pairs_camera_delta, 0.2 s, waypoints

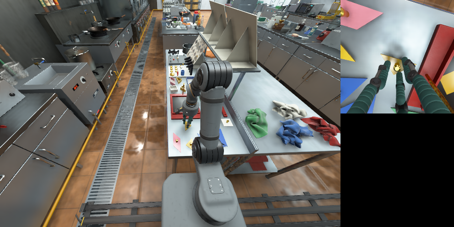R 124 75 821, 0 67 74, -86 -38 35, 33. Base. Camera 1511, 0 -66 -75

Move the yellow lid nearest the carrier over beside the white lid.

position x=+0 y=+0 z=+0 rotation rx=+0.1 ry=-0.4 rz=-0.6 grip=-26 | base forward=+0 left=-1 turn_left=+0.0
